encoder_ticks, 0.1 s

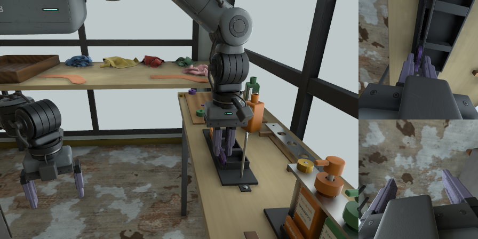R joints 7 -5 -37 91 0 -99 38, 391 24 751, 0 0 -100, 0 -100 0, 94. L joints 101 -9 131 90 51 10 -9, 486 426 851, 0 0 -100, 30 95 0, 20. Torso joints 420. Base. Camera 938 128 1163, -85 34 -40, 37 93 1
2125,1989,1625,3079,2045,919,2477,94,3194,1951,3535,3076,2624,2164,1942,20,420,0,0,2048

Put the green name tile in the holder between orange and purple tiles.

2125,1989,1625,3079,2045,920,2478,94,3229,1940,3512,3115,2649,2175,1922,20,420,0,0,2048
